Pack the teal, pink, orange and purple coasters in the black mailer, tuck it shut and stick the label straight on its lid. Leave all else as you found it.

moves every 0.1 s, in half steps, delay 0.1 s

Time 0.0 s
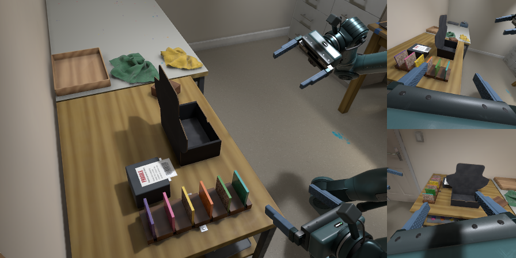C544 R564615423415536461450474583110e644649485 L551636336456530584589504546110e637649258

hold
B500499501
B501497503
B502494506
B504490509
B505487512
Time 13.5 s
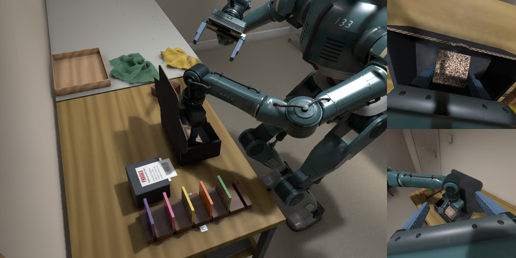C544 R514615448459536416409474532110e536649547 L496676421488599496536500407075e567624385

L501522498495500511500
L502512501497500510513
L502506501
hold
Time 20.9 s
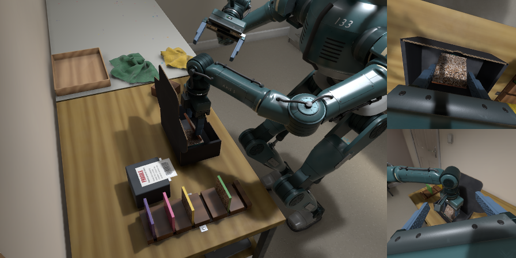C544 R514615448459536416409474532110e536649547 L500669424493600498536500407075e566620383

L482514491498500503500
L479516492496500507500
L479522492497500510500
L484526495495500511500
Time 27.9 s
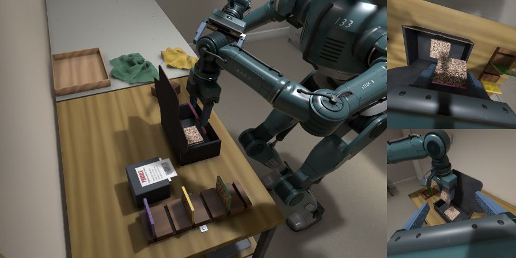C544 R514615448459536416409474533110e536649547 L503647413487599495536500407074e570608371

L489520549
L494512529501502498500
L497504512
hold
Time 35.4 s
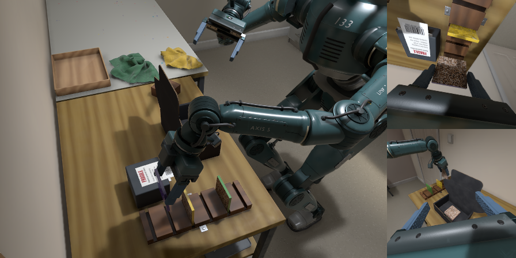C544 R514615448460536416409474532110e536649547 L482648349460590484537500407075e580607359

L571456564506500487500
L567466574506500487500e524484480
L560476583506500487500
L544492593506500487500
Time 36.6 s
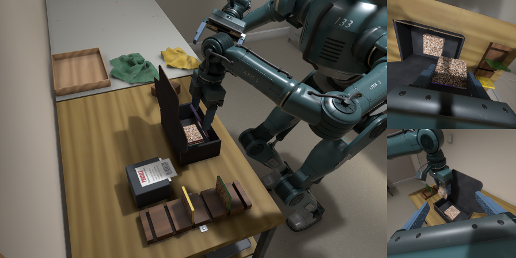C544 R514615448459536416409474533110e536649547 L504644406485599494536500407075e573606368

L486528569503500495500
L489520549502502497500
L494512529
L497504512501500498500
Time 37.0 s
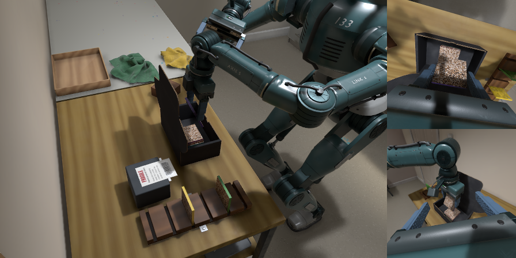C544 R514615448459536416409474533110e536649547 L501650421489599496536500407075e566609380

hold
hold
hold
L500512500500500500509
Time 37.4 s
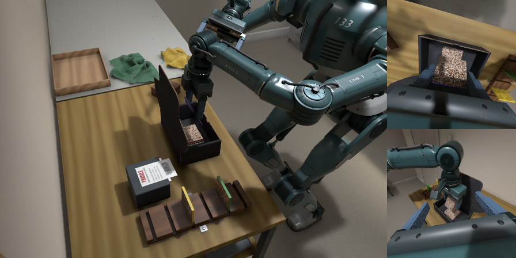C544 R514615448460536416409474532110e536649547 L500651423490599496536500407075e565609381

L499528502
L497548501501500498500
L497560501502500497500
L499552502500500496500
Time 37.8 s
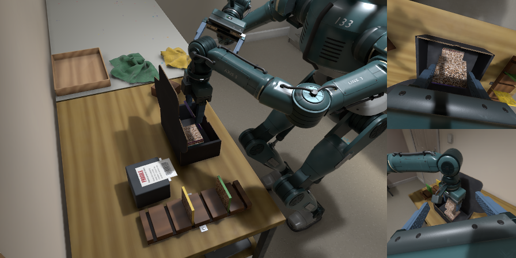C544 R514615448459536416409474532110e536649547 L500657424491600497536500407075e565612382

L499534502
L491522499
L487516494
L482514491501500503500
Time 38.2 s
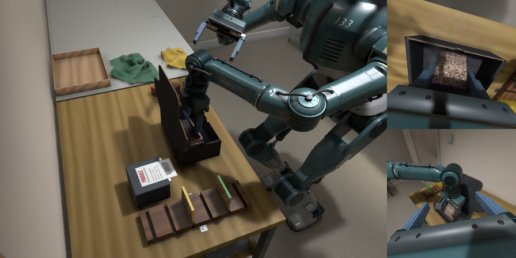C544 R514615448459536416409474532110e536649547 L499666424493600497536500407075e565616384

L479516492499500506500
L481522493497500510500e500504500
L484526495495500511500e503504495
L489528495494500513500
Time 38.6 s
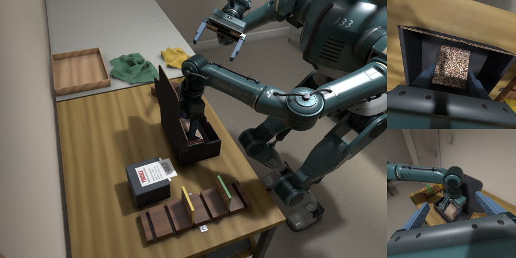C544 R514615448459536416409474532110e536649547 L495669422489599496536500407075e565617385

L495528497494500513500
L500522500497500510500
L503514502498500508514
hold
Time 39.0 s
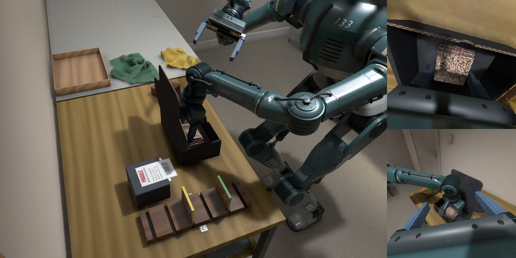C544 R514615448460536416409474532110e536649547 L494675422481598493536500407075e566620383

L500502500499500502500
hold
L500500500
hold
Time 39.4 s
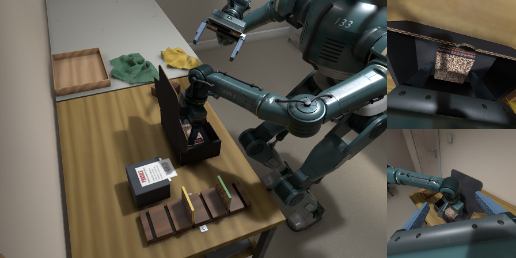C544 R514615448460536416409474532110e536649547 L494676422479597492536500407089e567620382

hold
R498502503503498499460 L500486500
R498506508505496499460 L501470498500502500460
R494510513511494497460 L502462497502512501460
R490514517516492496460 L505460491501524503460
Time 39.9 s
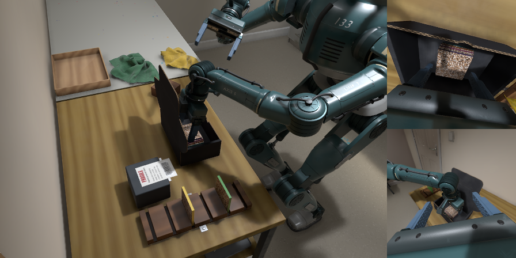C544 R514616449462538416408473530092e536648548 L494672422478597492534500406083e566619382

R483518520520488494460 L510456483501532503460
R479520520522486495460 L514452478501538503461
R473518517524488496460 L517450473501538503500
R468518511525488494500 L518452466501538503500
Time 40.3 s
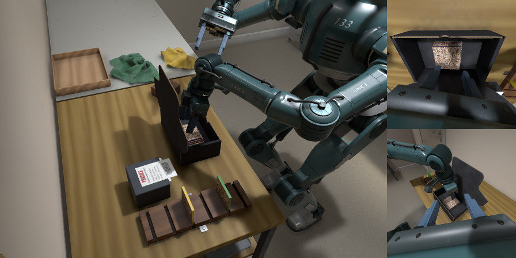C544 R510620453471552420405473517056e534643551 L497662418475597499510501400047e570615374

R463518508523488493500 L519452465502538501500
R457518505522486495500 L517452464502538501500e527474460
R456516504522486495500 L518452462501538503500
R454514502522488495500 L517454461501538503500
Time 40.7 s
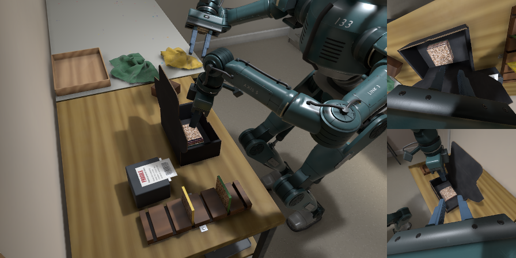C544 R502623454480565427403475505030e529637549 L500652411474596506484502401030e575611365

R452516501523488493500 L512454461501538503500
R452516499525488494500 L511456460501540503500
R451514496524488496500 L507460458502538501500
R451514496522488495500 L504462458502538501500
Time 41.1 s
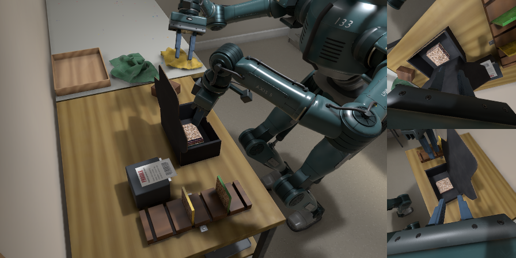C544 R491627454491579440402481490030e523630542 L504641401475596515453502412030e581607358

R451516496522488495500 L501466461501538503500
R452516494522488495500 L496472460502538504500
R456516492524488496500 L491480462502540504500
R457516490524488496500 L486486466501540503500
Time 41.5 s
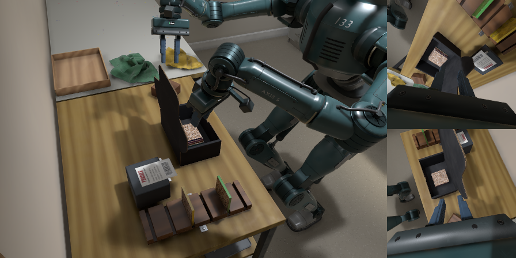C544 R480630453500589453403489477030e518623532 L503634392479595524430502429030e583604356

R462518489521488496500 L481494470501538503500
R468518487519488495500 L475502471500538504500
R474514489516490496500 L475508475500536504500
R480510490513494498500 L477510479501530503500
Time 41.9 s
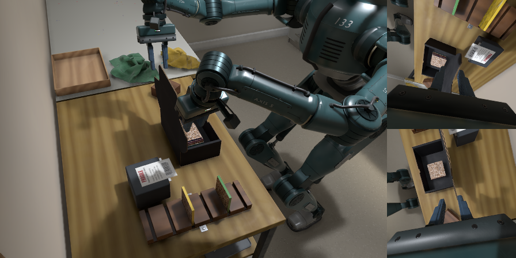C544 R472634451508595468406497467030e515614519 L499633385484594530412500453030e580603359

R488508493510496499500 L482508487499520502500
R493504496 L488504493499512502500
R498502499 L496502495499506502500
L499502497500502500500
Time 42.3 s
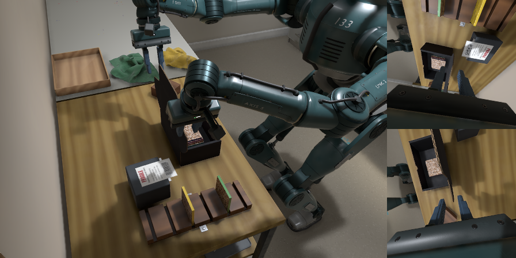C544 R470635450510596474407500464030e515610512 L496634383488594532406499465030e575602364

hold
hold
R501520494 L498520508
R503540488500500500495 L493540515500498500495
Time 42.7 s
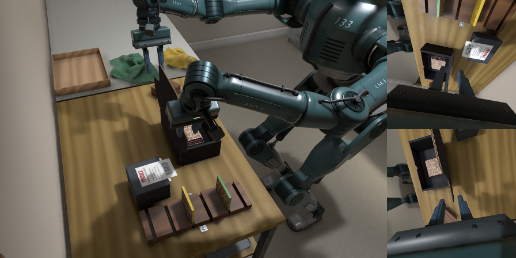C544 R470636449509596474407499464030e515610513 L495635383488594532406499466030e575602365

R502550485 L491550518
R503544488 L494544517498498499495e498516503
R502528492500502500495 L495528511498498499495
R502512497 L498510503500498500495
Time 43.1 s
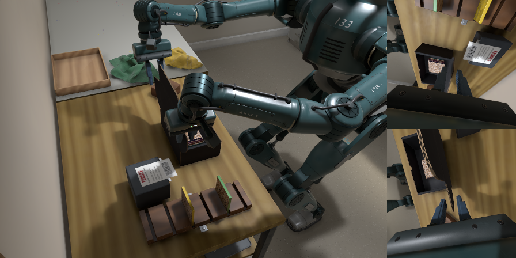C544 R471646447510596474407500464021e515615512 L494645386488594531406500465020e575606365

R500502500500500500495 L500502500500500500495
L500500500500500500495
R500500500500500500495 L500500500500500500495
R500498500 L500500500500500500496
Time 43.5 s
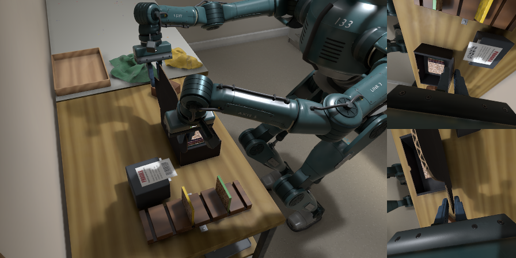C544 R471646447510596474406500465011e516616512 L494645387488594531407500464010e574607366

R500498500500500500497 L500500500500500500497
L500500500500500500497
R500500500500500500497
hold
